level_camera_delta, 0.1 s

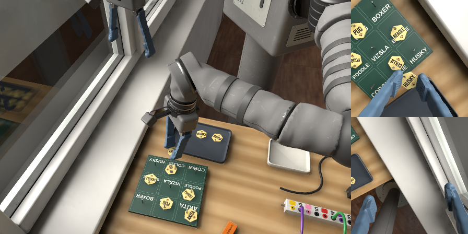R -127 444 692, 0 100 0, -82 0 57, 124. L -7 628 458, -13 99 -6, -43 0 90, 26. Camera 1532, 0 74 68, 100 0 0

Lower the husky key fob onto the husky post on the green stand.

R500500500500500500500 L456502488499501501497
